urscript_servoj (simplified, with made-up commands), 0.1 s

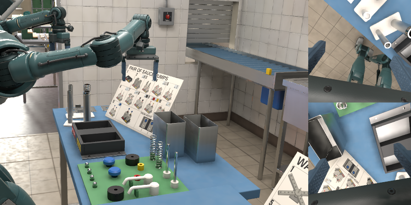R joints 107 39 -90 80 -79 103 -28, 523 -224 317, 0 0 -100, -94 33 0, 110. L joints 113 68 -91 109 -75 105 -121, 400 324 317, 2 -1 -100, 27 -96 1, 110. Torso joints 428. Base. Camera -195 -1409 623, 53 80 -28, 84 -54 4
right: servoj([1.8591, 0.6730, -1.5642, 1.3910, -1.3777, 1.7899, -0.4928])
right: rq_move(0)
left: servoj([1.9673, 1.1816, -1.5818, 1.8996, -1.3110, 1.8385, -2.1148])
left: rq_move(0)
set_torso([0.428])
set_base([0.000, 0.000, 0.0000])

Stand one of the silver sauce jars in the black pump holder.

right: servoj([1.8595, 0.6731, -1.5638, 1.3927, -1.3772, 1.7901, -0.4911])
left: servoj([1.9676, 1.1827, -1.5817, 1.9001, -1.3108, 1.8392, -2.1152])
set_base([0.039, -0.030, 0.0448])
